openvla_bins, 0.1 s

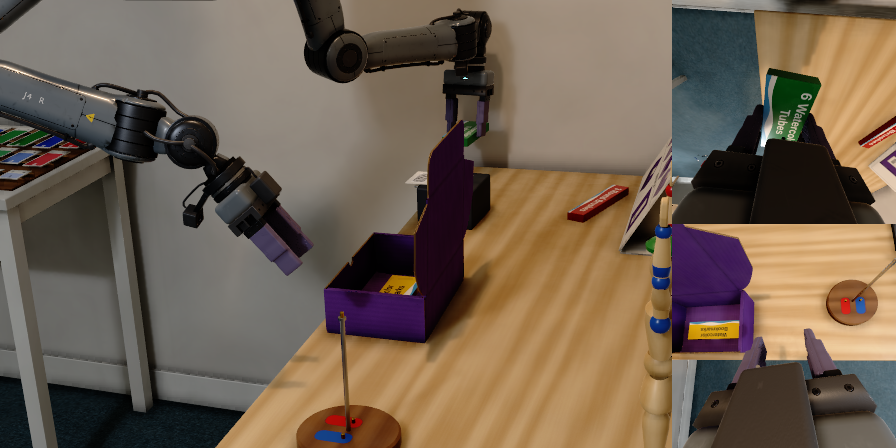R -56 41 1495, 67 73 13, -21 35 -91, 56. L 271 -197 2261, -3 98 20, 88 11 -45, 55. Base. Camera 730, -5 -94 -35

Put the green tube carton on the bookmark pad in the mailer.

128 128 128 128 128 128 151 121 131 109 131 134 132 144 128 128 128
